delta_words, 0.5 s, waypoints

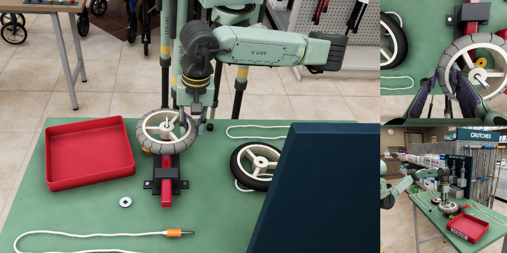R 37 587 625, 0 100 0, -100 0 -2, 27. Camera 670, 4 68 73, 100 -6 0

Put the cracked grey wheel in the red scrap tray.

R left 5 up 71 near 1 tipaway 0 close 10
